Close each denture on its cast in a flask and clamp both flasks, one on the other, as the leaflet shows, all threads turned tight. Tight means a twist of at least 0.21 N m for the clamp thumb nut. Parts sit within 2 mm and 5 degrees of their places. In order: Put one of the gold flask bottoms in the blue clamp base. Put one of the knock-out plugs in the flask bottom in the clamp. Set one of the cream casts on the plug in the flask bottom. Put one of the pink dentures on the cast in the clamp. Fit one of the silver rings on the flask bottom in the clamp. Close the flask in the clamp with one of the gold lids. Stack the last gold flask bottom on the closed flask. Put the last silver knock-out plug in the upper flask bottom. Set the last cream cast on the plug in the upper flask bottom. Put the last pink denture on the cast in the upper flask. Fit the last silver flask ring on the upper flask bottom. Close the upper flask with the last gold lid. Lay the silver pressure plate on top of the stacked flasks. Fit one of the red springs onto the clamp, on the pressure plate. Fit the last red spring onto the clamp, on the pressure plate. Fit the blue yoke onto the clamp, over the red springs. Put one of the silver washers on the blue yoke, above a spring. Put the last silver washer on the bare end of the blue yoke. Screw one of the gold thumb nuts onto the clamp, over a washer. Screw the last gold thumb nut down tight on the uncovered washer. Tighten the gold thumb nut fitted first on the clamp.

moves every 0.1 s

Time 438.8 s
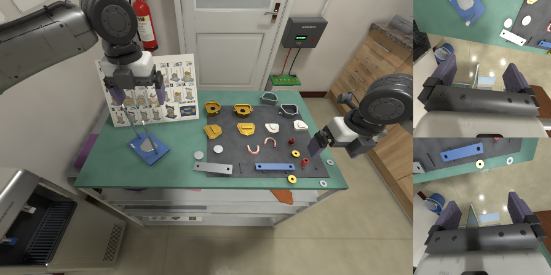C552 R581599314500600500600500499094e635565253 L456574338500600500600500499094e397542284 E500553

hold
R500497500 L500497500
R500490500e500491500 L500490500e500491500
R500482500e500482500 L500482500e500482500
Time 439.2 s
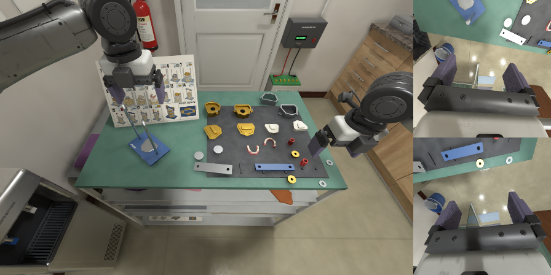C553 R581598314500600500600500499094e635566253 L456573338500600500600500499094e397543284 E500553

R500477501e500478500 L500477501e500477500
R500478500e500478500 L500478500e500478500
R500482500e500479500 L500482500e499480500
R500490500e500487499 L500490500e499488500
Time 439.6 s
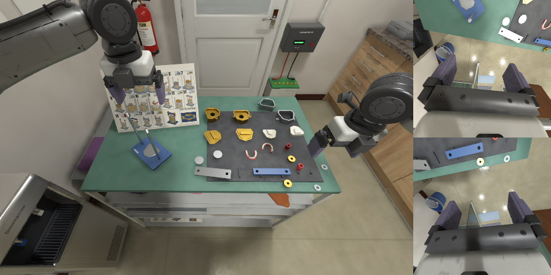C552 R581599314500600500600500499094e635566253 L456574339500600500600500499094e397542284 E500553

hold
hold
hold
hold
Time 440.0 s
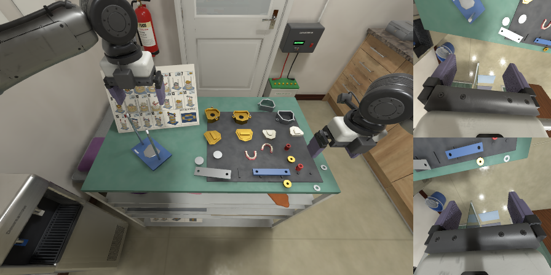C552 R581599314500600500600500499094e635565253 L456574339500600500600500499094e397542284 E500553

hold
Le499506502
Le499515505
Le500522508
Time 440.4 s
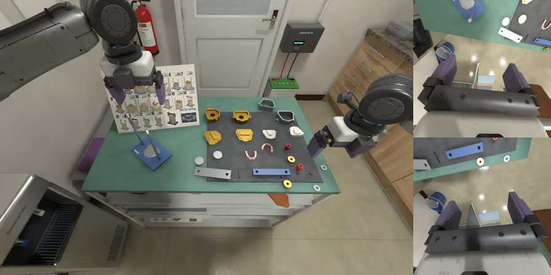C552 R581599314500600500600500499094e635565253 L456574338500600500600500499094e396544285 E500553

Le501523508
Le502522508
Le503524508
Le503520506
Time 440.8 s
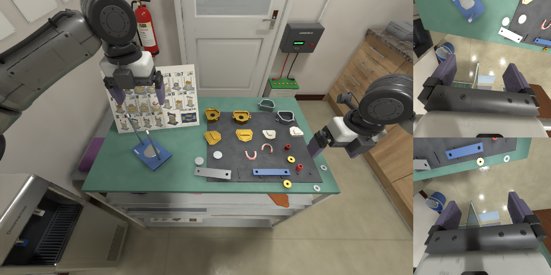C552 R581599314500600500600500499094e635565253 L456574339500600500600500499094e397555288 E500553

hold
hold
hold
hold
B500500497
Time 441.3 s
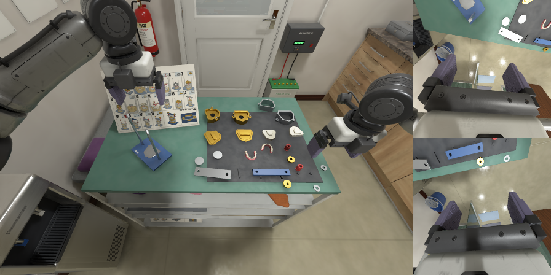C552 R581599314500600500600500499094e635565253 L456574339500600500600500499094e398557289 E500553

B500499492
B500498484
B500498475
B500497467
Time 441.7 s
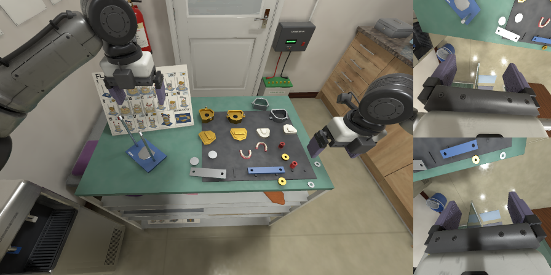C552 R581599314500600500600500499094e635565253 L456574339500600500600500499094e398557289 E500553

B500496461
B500495454
B501495447
B501494441
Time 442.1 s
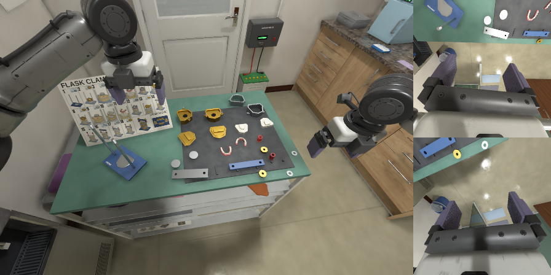C552 R581599314500600500600500499094e635565253 L456574339500600500600500499094e398557289 E500553

B501493436
B502493431
B502492427
R500500500 B503492423
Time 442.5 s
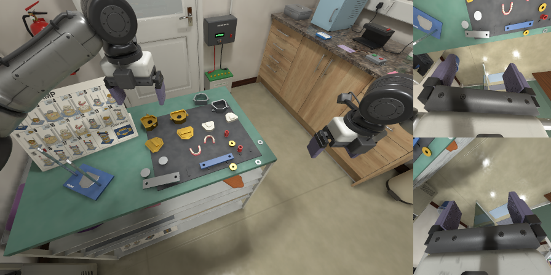C552 R581599314500600500600500499094e635565253 L456574339500600500600500499094e398557289 E500553

B504492420
B504491418
B504491417
B505492417
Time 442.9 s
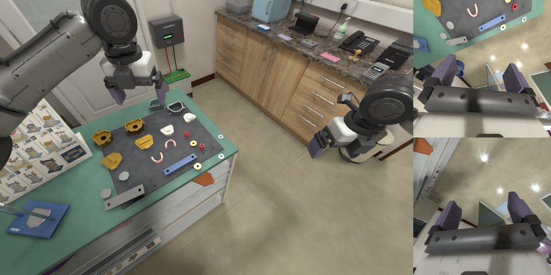C552 R581599314500600500600500499094e635565253 L456574339500600500600500499094e398557289 E500553

B506493417
B506493417
B506493419
B506494422
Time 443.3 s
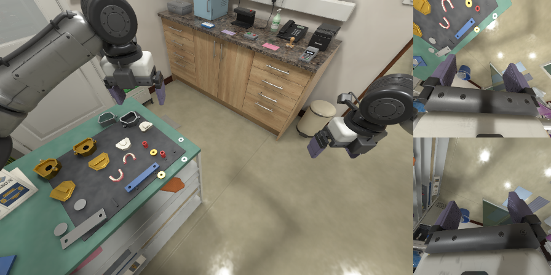C552 R581599314500600500600500499094e635565253 L456574339500600500600500499094e398557289 E500553

B507495426
B506496430
B506496434
B505497438
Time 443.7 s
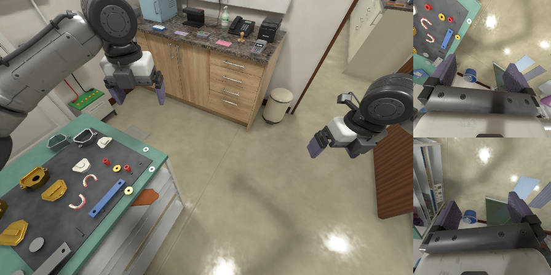C552 R581599314500600500600500499094e635565253 L456574339500600500600500499094e398557289 E500553

B505497444
B505498451
B504499458
B503499465
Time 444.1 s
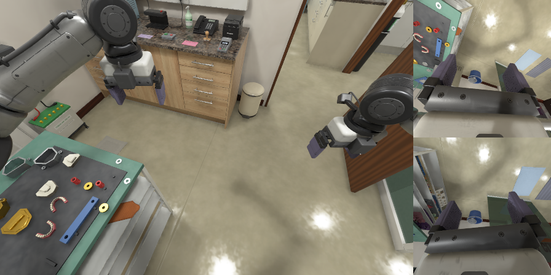C552 R581599314500600500600500499094e635565253 L456574339500600500600500499094e398557289 E500553

B502499472
B502499480
B501500488
hold
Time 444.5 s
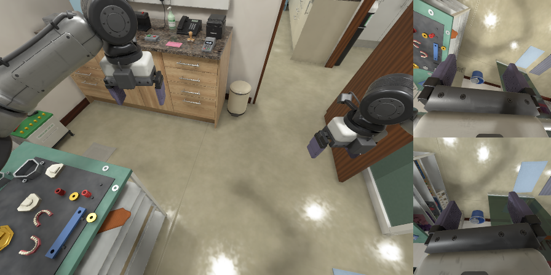C552 R582599314500600500600500499094e635565253 L456574339500600500600500499094e398557289 E500553

hold
hold
hold
E502500
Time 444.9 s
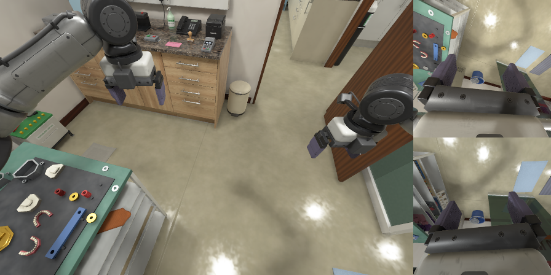C552 R581599314500600500600500499094e635565253 L456574339500600500600500499094e398557289 E500553

E516500
E542500
E573500
E604500
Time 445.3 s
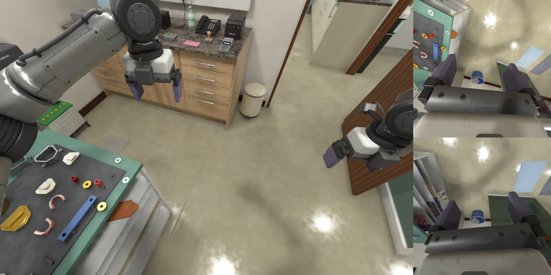C552 R592599301500600500599500485094e636565233 L471574343500600500599500485094e406557303 E509553

E630500
E648500
E657500
E656500
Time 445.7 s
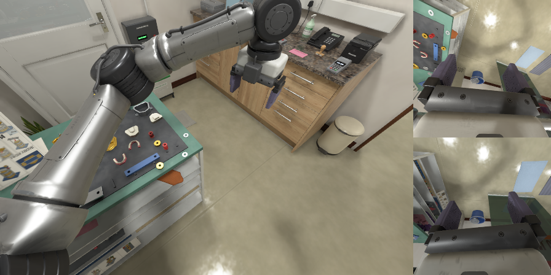C552 R612599236500600500573500432094e611565155 L536574339500600500573500432094e460557342 E543553

E646500
E627500
E600500
E566500
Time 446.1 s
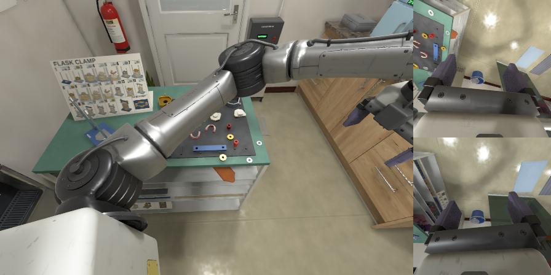C552 R594599172500600500524500403094e548565106 L587574300500600500523500403094e525557344 E576553

hold
hold
hold
hold
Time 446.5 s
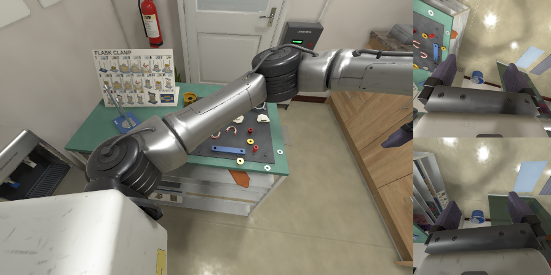C552 R586599161500600500512500401094e532565100 L594574289500600500512500401094e538557340 E583553

hold
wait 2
L496501506500497500486e494495507
L491503514500493500500e487492516
L482505526500486500500e476486527
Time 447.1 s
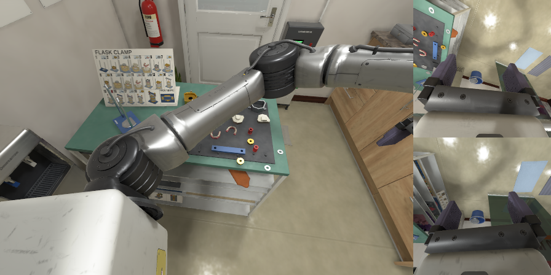C552 R586599161500600500512500401094e532565100 L593574291500600500515500401094e535555344 E583553

L475508536500480500500e465484536
L469510546500475500500e459493541
L466511550499473500500e456503542
L465512551499472500500
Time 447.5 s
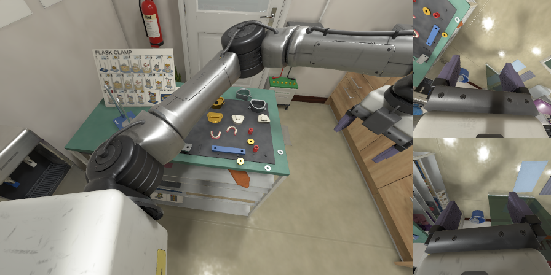C552 R586599161500600500512500401094e532565100 L580579310501600500549500413080e518552360 E583553

L465512552500471501500
L465513552500471501500
L465513552500472500500
L465514551500472500500
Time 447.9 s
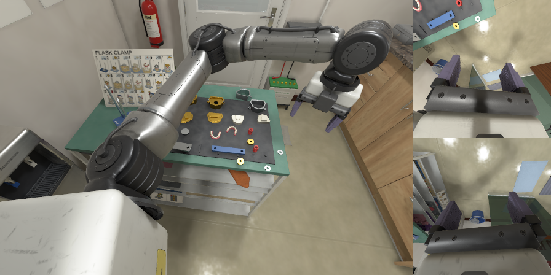C552 R586599161500600500512500401094e532565100 L567584330501600500578499438080e497559375 E583553

L465516550500472501500
L465517551500472501500
L465518551500473501500
L466519550501473500500
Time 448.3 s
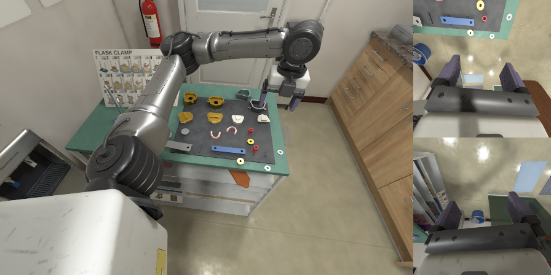C552 R586599161500600500512500401094e532565100 L550592355500600499598500480080e475566382 E583553

L466520549501473500500
L466521549500473500500
L466523550500473500500
L467524549500473500500
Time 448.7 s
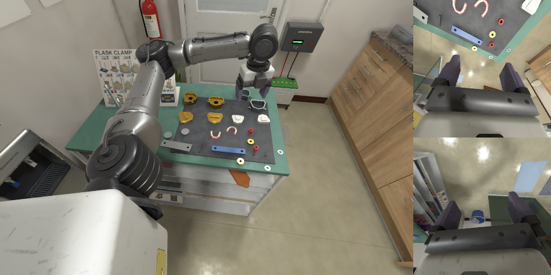C552 R586599161500600500512500401094e532565100 L535601377500600500598500521080e455572384 E583553

L467525548500474500500
L468527548501474500500e469509494
L468528547501474501500e473510494
L468528546500474500500
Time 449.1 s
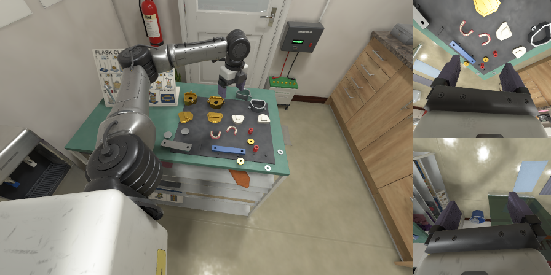C552 R586599161500600500512500401094e532565100 L521612397500600500582500558080e441576382 E583553

L469530546500475500500
L469532546501475500500
L469532546501475500500
L470532545500475500500
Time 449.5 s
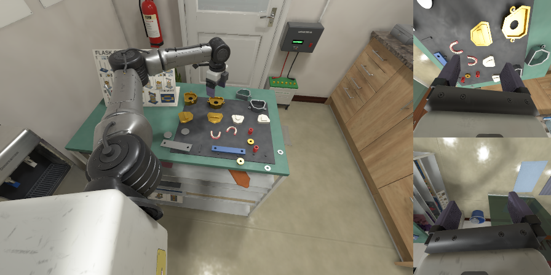C552 R586599161500600500512500401094e532565100 L507626418500600500554500584080e435577380 E583553

L470532545500476500500e500505499
L471532544501476500500
L472531543501476500500
L473531541501478500500
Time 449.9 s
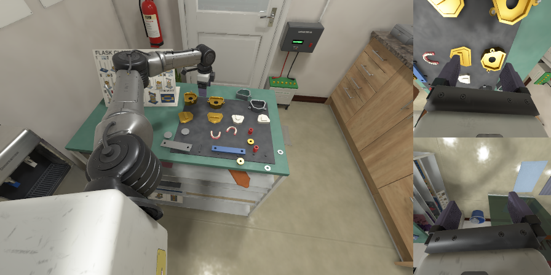C552 R586599161500600500512500401094e532565100 L494640437500600499520501598080e437578381 E583553

L476530538501480500500
L479530532500483500500
L484528527500486500500
L491522518501491500500
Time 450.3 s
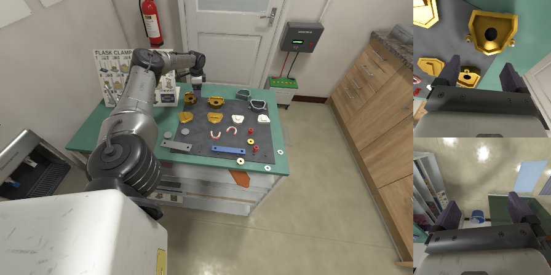C552 R586600161500600500512500401094e532565100 L484653451500600499493501600080e450578383 E583553

L498516508502496500500
L501510502
hold
hold
